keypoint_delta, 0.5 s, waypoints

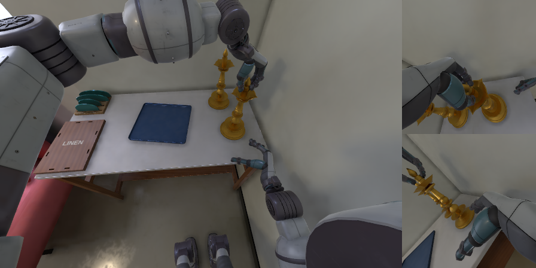R 201 559 290, -66 35 66, 72 8 68, 119, tips 21 -14 152, 30 130 154, 6 130 155. L 187 345 478, -1 100 0, -89 -1 -45, 27, tips 22 -34 153, 34 -82 154, 9 -81 154. Camera 649, 0 82 57, 100 0 0

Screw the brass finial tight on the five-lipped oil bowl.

R500500500500500501500501501t500500500i500500500m500500500 L502501498528500472473500530t500502500i500498500m500498500
